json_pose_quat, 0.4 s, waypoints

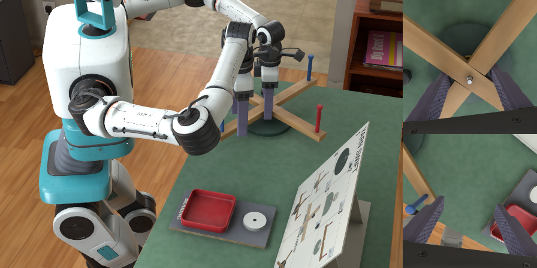R 415 -177 183, 0 0 -100, 0 -100 0, 85. L 539 39 52, 0 1 -100, -16 -99 -1, 67. Base. Camera 196 -1440 1183, 7 77 -63, 99 -12 -3
{"right": {"position": [0.415, -0.177, 0.183], "rotation": [0.001, -1.000, -0.001, 0.000], "gripper": 0.085}, "left": {"position": [0.539, 0.039, 0.052], "rotation": [0.003, -0.997, 0.079, -0.001], "gripper": 0.067}, "base": [0.000, 0.000, 0.000]}

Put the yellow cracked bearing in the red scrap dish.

{"left": {"position": [0.539, 0.039, 0.065], "rotation": [0.004, -0.997, 0.078, -0.001], "gripper": 0.057}}
